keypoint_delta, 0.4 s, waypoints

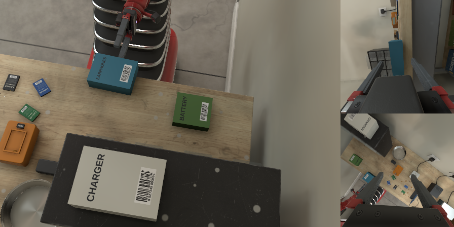R -352 370 263, 13 95 -27, -93 3 -37, 80. L -113 851 561, -23 0 -97, 0 100 0, 80. Camera 872, 5 92 39, 100 -5 0

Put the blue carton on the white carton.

R500500500500500500500500500 L502500457488486503488514503
